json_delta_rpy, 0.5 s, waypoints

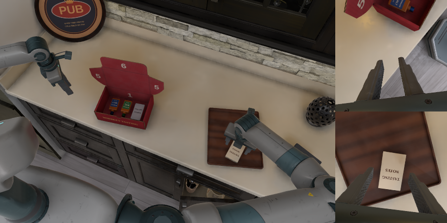R 557 -429 65, 16 -5 -99, -27 -96 0, 76. L 584 333 179, 9 -8 -99, -80 -60 -2, 33. Base. Camera 14 -276 1151, 50 14 -85, 26 -96 -1

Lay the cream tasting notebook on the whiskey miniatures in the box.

{"right": {"position": {"x": 0.1, "y": -3.4, "z": -5.0}, "rotation": {"roll": -0.5, "pitch": -0.4, "yaw": -0.4}}, "left": {"position": {"x": 0.3, "y": 0.7, "z": -0.4}}, "base": {"forward": 0.0, "left": -0.1, "turn_left": 0.0}}
